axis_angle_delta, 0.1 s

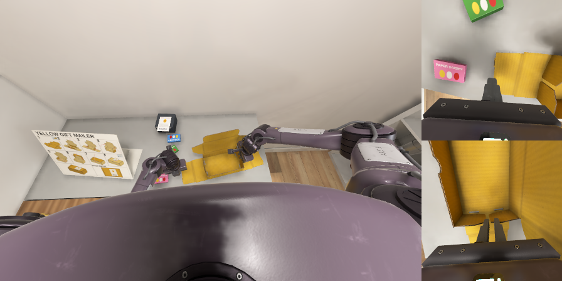R 408 -204 69, 15 1 -99, 97 20 15, 11. L 339 160 58, 0 0 -100, 17 -98 0, 0. Base. Camera 113 -4 842, 46 -3 -88, -7 -100 0

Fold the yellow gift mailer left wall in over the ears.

right position: 0.1 0.0 -1.1; rotation: 0.24 0.97 0.06 0.5; gripper: 1.3
left position: -0.1 1.1 -1.1; rotation: 0.96 0.26 0.14 0.2; gripper: 0.0
base: 0.0 0.0 0.0
